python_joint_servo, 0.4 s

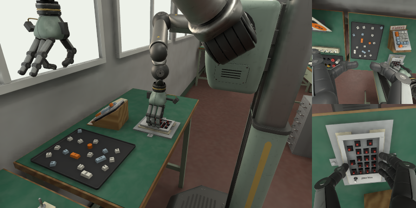R joints 95 4 -113 119 -65 -7 113, 329 25 40, 0 4 -100, 1 100 4, 73, tips 0 -47 144, 23 43 146, 0 43 146, -23 43 146. L joints -38 141 42 93 -79 37 -139, 539 338 332, 0 0 -100, 0 -100 0, 25, tips 0 22 129, 23 -101 131, 0 -20 130, -23 -103 129. Torso joints 708. Base. Camera 51 759 479, 33 -85 -41, -93 -38 3
right.servo_j([1.660, 0.067, -1.976, 2.075, -1.141, -0.129, 1.969])
right.gripper.move(0.073)
right.move_thumb(0.000, -0.047, 0.144)
right.move_index(0.023, 0.043, 0.146)
right.move_middle(0.000, 0.043, 0.146)
right.move_ring(-0.023, 0.043, 0.146)
left.servo_j([-0.656, 2.459, 0.732, 1.631, -1.372, 0.652, -2.422])
left.gripper.move(0.025)
left.move_thumb(0.000, 0.022, 0.129)
left.move_index(0.023, -0.101, 0.131)
left.move_middle(0.000, -0.020, 0.130)
left.move_ring(-0.023, -0.103, 0.129)
torso.move(0.708)
base.move(0.000, 0.000, 0.000)

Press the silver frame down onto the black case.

right.servo_j([1.712, 0.046, -1.946, 2.095, -1.175, -0.061, 2.018])
right.gripper.move(0.070)
right.move_thumb(0.000, -0.043, 0.145)
right.move_index(0.023, 0.044, 0.147)
right.move_middle(0.000, 0.045, 0.146)
right.move_ring(-0.023, 0.045, 0.148)
left.servo_j([-0.652, 2.455, 0.734, 1.640, -1.373, 0.649, -2.418])
left.gripper.move(0.024)
left.move_index(0.023, -0.103, 0.129)
left.move_middle(0.000, -0.020, 0.131)
torso.move(0.709)
